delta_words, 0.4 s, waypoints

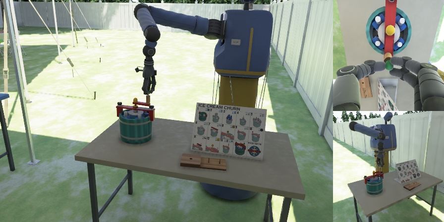R -106 501 1669, -3 100 6, 29 -5 96, 8, tips 0 -18 158, 15 13 160, -15 13 160. Base. Camera 822, 0 35 94, 100 -1 0

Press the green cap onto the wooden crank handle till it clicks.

R left 1 down 11 tipaway 0 close 8t500504498i500495497m500497498 B500500500
